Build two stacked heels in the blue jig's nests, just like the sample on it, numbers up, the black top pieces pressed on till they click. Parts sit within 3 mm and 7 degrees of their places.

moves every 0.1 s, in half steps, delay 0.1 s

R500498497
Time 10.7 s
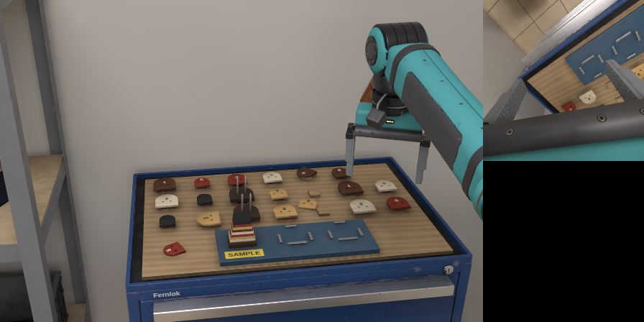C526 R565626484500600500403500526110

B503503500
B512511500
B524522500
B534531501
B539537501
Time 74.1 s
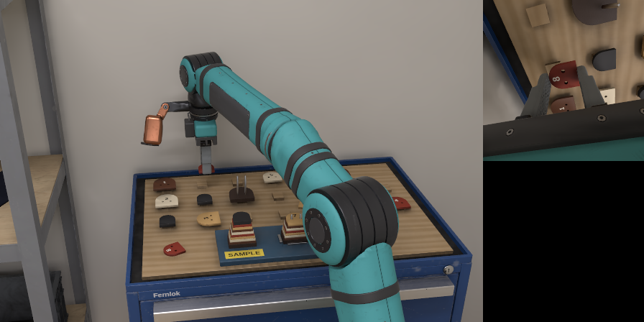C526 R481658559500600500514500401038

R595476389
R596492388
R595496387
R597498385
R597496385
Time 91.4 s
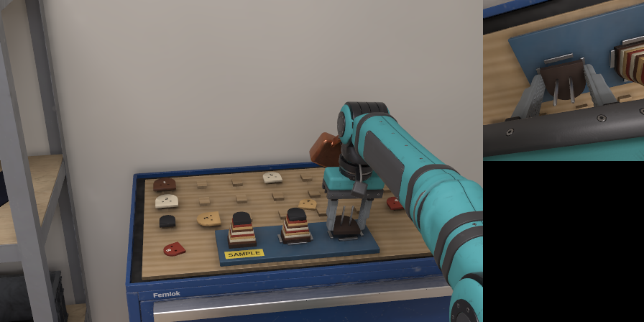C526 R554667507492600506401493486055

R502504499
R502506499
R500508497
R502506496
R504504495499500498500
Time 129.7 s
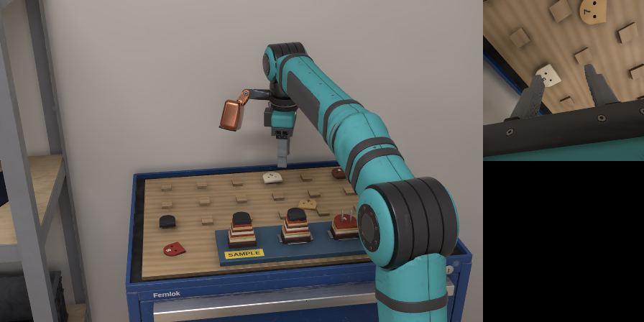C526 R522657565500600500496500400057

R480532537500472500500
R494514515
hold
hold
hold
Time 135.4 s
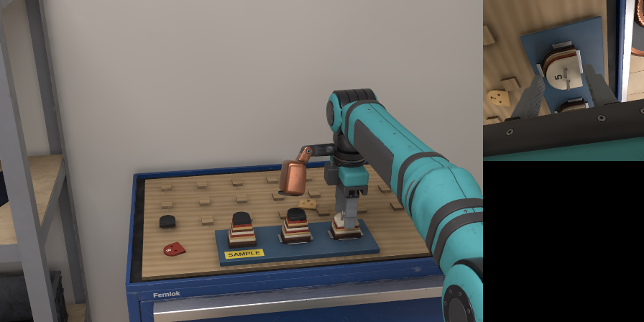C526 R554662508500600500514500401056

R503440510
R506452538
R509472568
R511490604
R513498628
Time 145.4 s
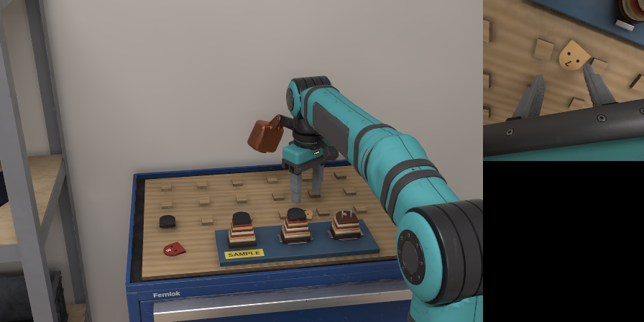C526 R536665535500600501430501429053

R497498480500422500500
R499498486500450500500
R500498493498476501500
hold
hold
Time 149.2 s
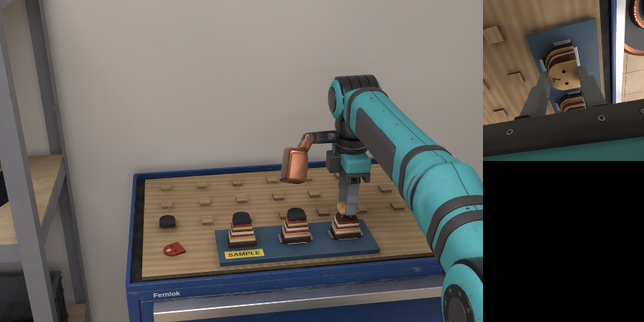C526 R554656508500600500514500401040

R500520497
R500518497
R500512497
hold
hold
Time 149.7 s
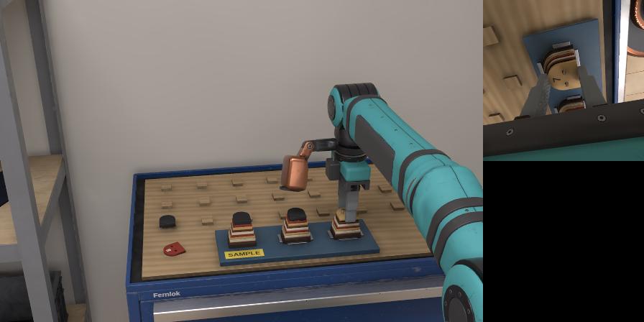C526 R554660508500600500515500401039

hold
hold
R502498499501500502511
hold
hold
hold
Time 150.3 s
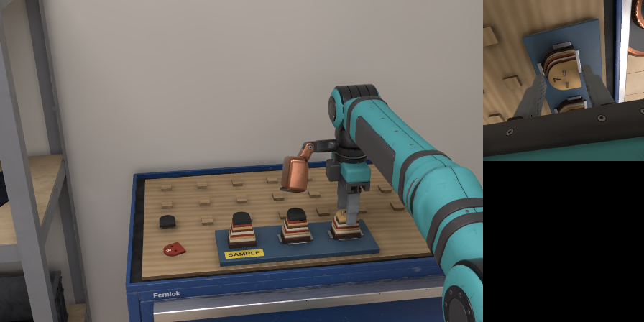C526 R554660508500600500515500401051

R498490497
R496474498
R479460496500498500500
R454456492500494500500
R419464488500488500500
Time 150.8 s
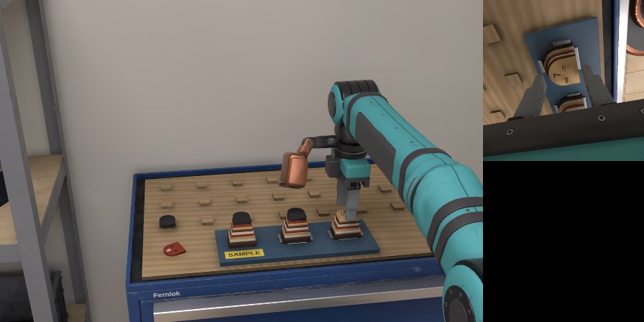C526 R553657508500600500515500401051

R387478482500484500500
R364490482500482500497
R353496480500480500500
R350498480500478500500
R349498478500478503500
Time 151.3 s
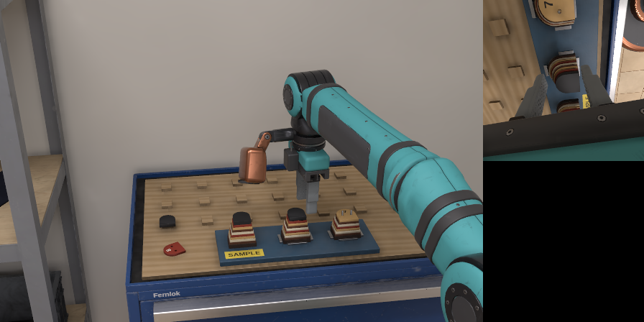C526 R530653505501600500526500403048

R349498478500478503500
R349498478500480503500
R347500479500480503500
R349498478500480503500
R353500480500478500500
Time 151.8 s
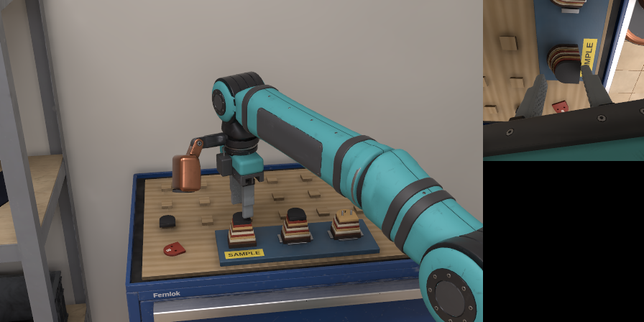C526 R498653501501600500540500408048

R360502480500480500500
R381518484498482501500
R413544487500488503500
R448562491
R478564494
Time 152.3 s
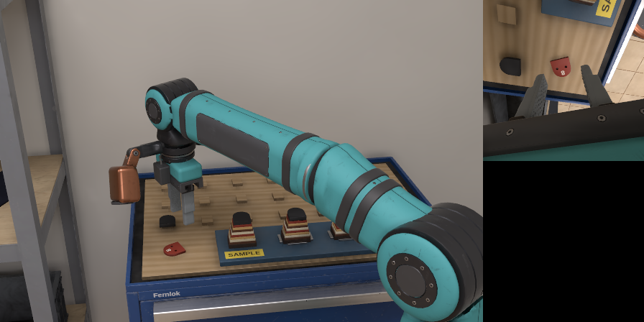C526 R470656498501600500552500415048

R494546495
R500524497
hold
R502500499
hold
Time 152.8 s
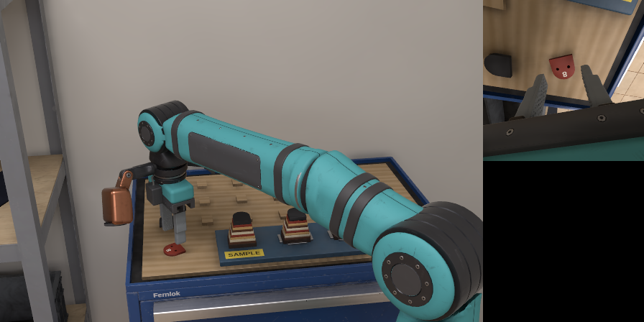C526 R467665497500600500553500415048

hold
R502520499500498500500
R502540499
R502548499
R500540497
R500524497
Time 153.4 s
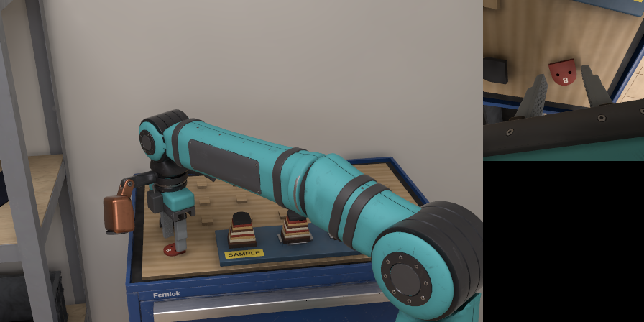C526 R467671497500600500554500416048

R500510497500500500460
R502500499500500500460
R502498499500500500460
R502498499500500500490
R500494497500500500490
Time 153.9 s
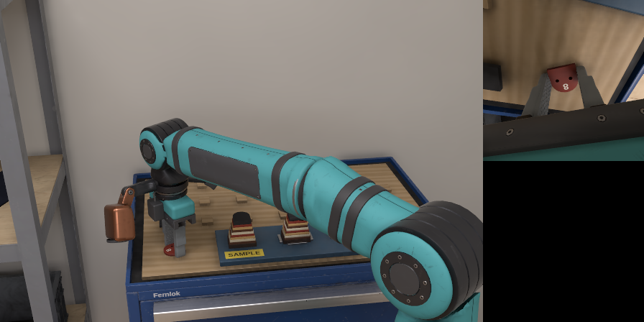C526 R467674497500600500554500416036

R502480496500500500490
R503460498
R509424498501504502500
R517398500500512500500
R548396501500530500500
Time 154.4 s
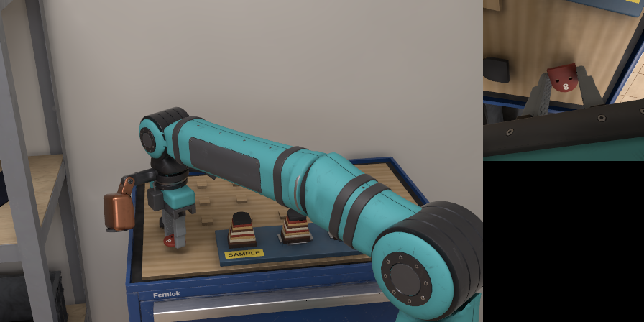C526 R468666497500600500553500415036

R581416505500552500500
R614448510500574500500
R636472511502588499500
R647490513502594499500
R650496513502596499500
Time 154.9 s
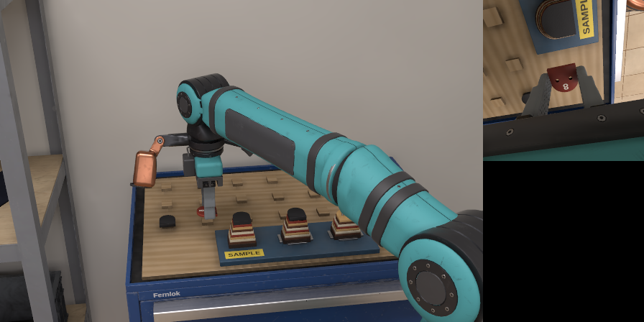C526 R488653500500600500509500400036

R651498515502598499500
R651498515500598497500
R652498514500598497500
R651498512500598497500
R651498512502598499500
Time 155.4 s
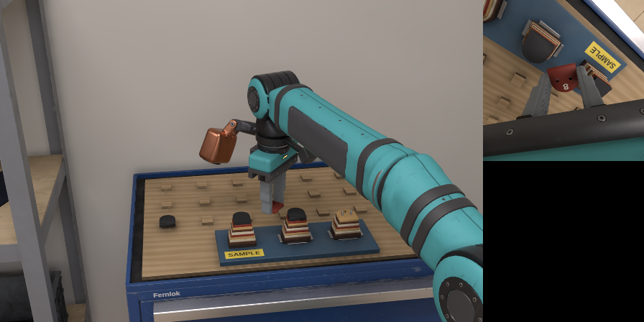C526 R520653503499600500441499419036

R651498512502596499500
R644498512500590497500
R628502512500582497500
R593508508500560497500
R560514503500538497500
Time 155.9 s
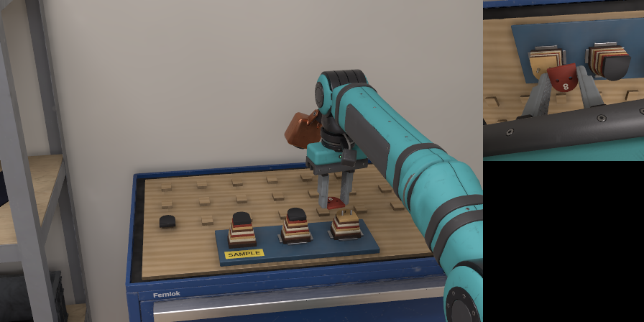C526 R549653506499600500403499474036

R528514501500518497500
R513508500
hold
hold
hold
R498502497
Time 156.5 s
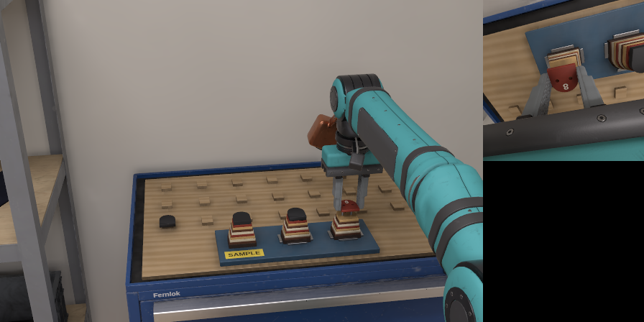C526 R555655507500600500401500486036

R498506497
R498510497
R499510498
R500514497
R500516497
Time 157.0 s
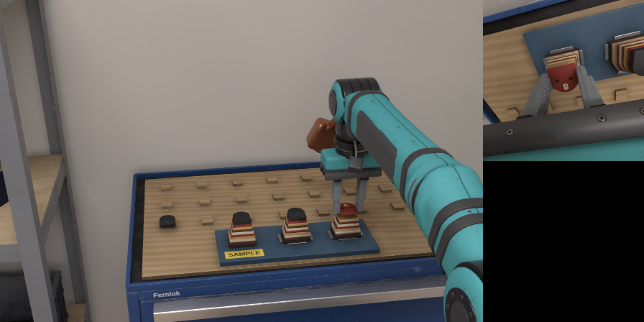C526 R554657507500600500401500486036

hold
hold
R500500497
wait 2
R502498499500500500511
hold
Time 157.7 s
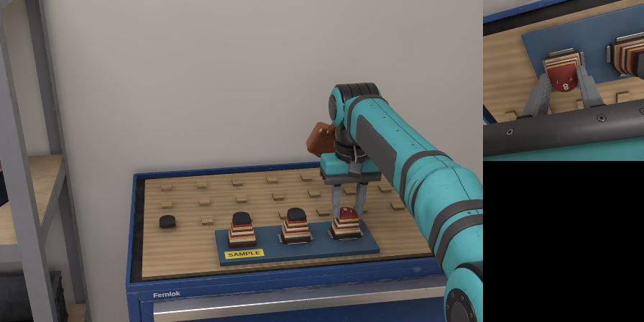C526 R554659506500600500401500485036

hold
hold
R499490498
R499474498
R499464498
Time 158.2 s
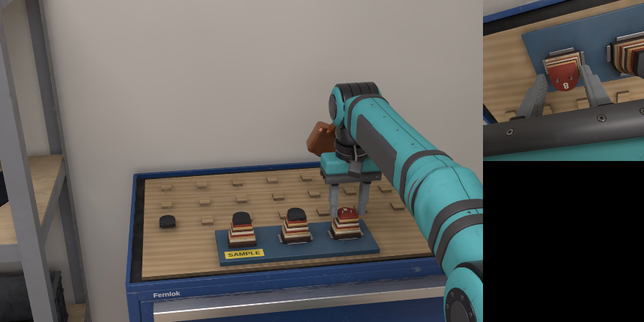C526 R554659507500600500401500485047

R498462497
R484472499
R460484503
R427492509
R392496513
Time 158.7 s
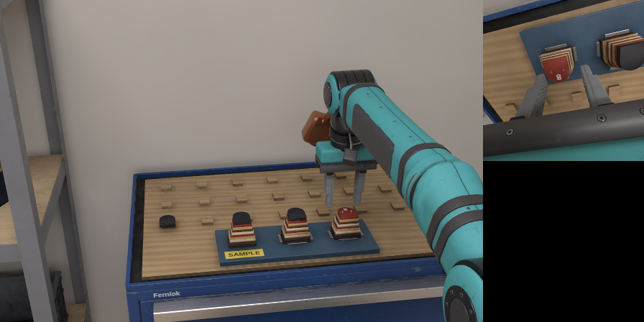C526 R550653507500600500401500486047

R368498516
R356498518
R352498518
R352498518
R352498518
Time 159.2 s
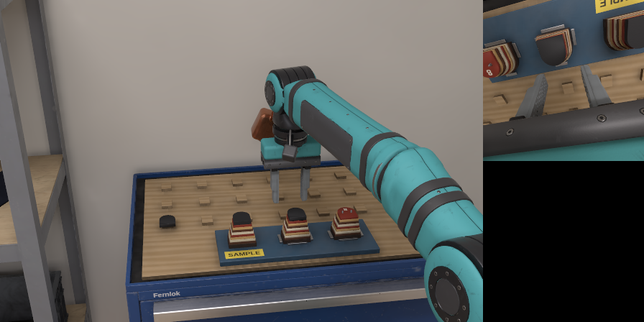C526 R522653511501600500401501485047

R350498520
R352498518
R352498518
R352498518
R352498518
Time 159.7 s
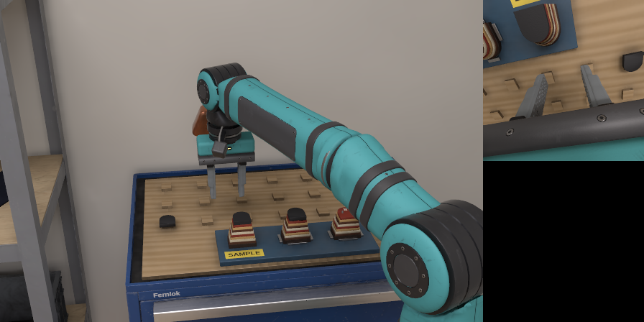C526 R490653516501600500401501485047

R359510518
R372532516
R401548511
R438552507
R470540503
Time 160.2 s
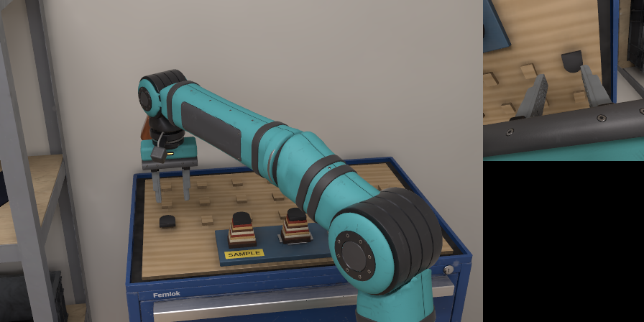C526 R463659520501600500401501485047

R490524500
hold
hold
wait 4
R502496499
hold
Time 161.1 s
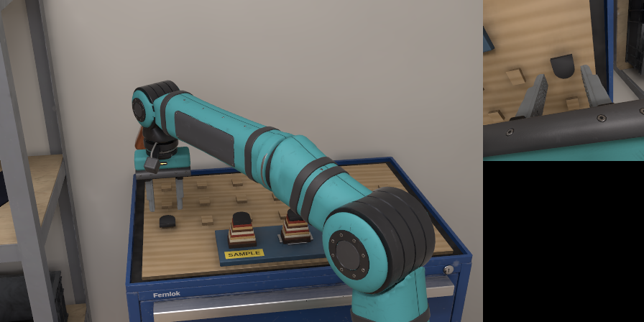C526 R461663520500600500401500485047

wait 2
R502518496
R502538496
R500548497
R502540499
R502524499
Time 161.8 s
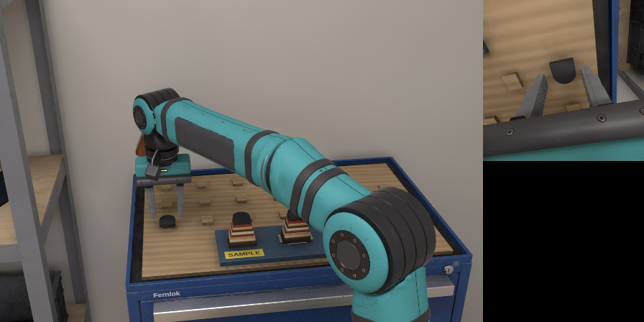C526 R461668520500600500401500485047

R503510498501500502460
R502500496501500502460
R500498497501500502466
hold
R502496499
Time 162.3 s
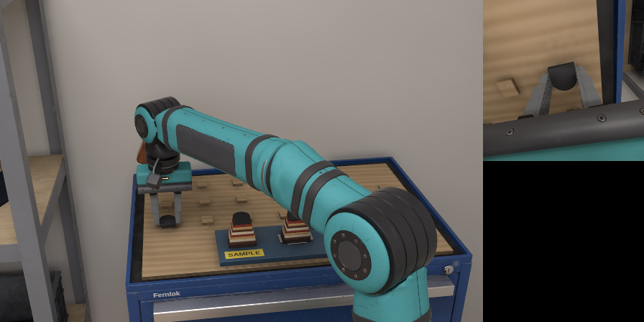C526 R461672520499600500401499485034

R503482498
R508460497
R527428492
R554404489
R591408485
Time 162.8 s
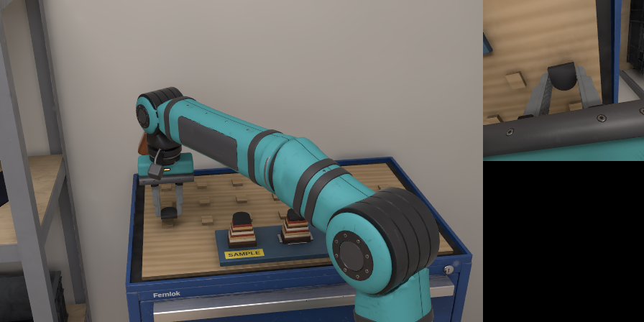C526 R463664520499600500401499486034

R620426480
R638456477
R645478477
R646492476500500497500
R646496476
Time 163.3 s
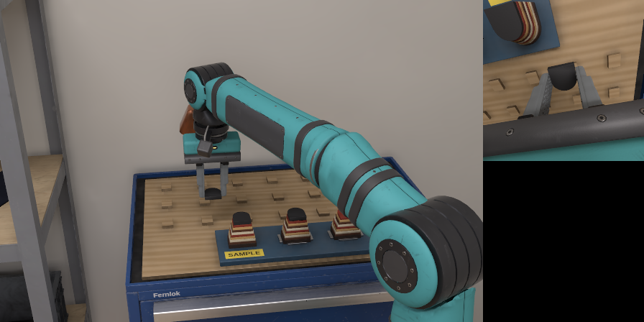C526 R489653516499600500401499485034

R646498476
R648498477
R648498477
R649498476
R649498476
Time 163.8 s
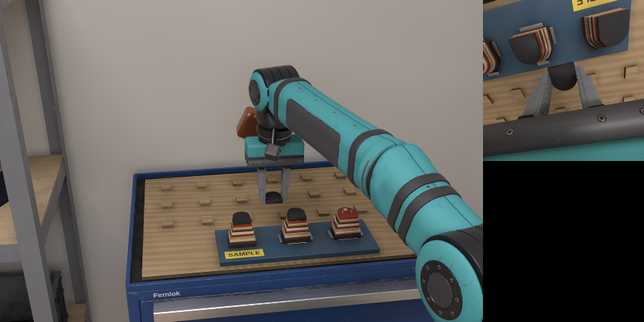C526 R523653511499600500401499486034

R646498476
R638498477
R624500480
R594506485
R560512490
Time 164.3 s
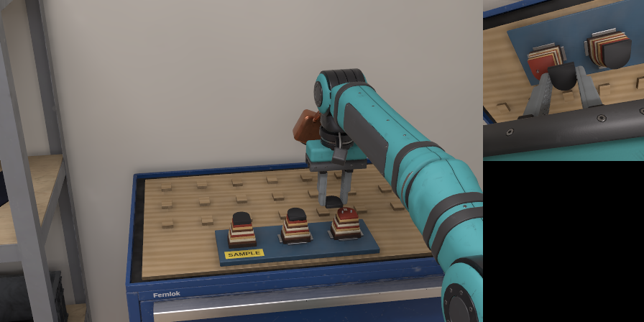C526 R549653507499600500401499486034

R528510494
R510506497
hold
hold
hold
hold
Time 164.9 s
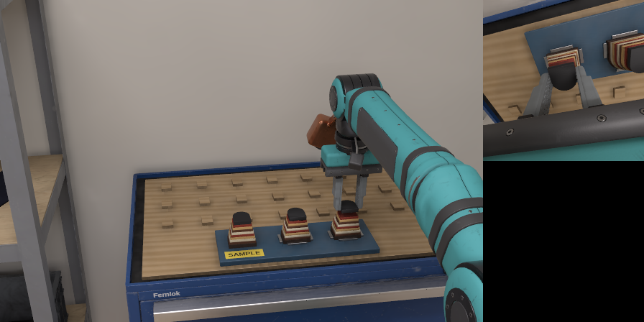C526 R554655507500600500401500486034

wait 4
R500502500
R500504500
R500508500
R499510498
R500518497
R500524497
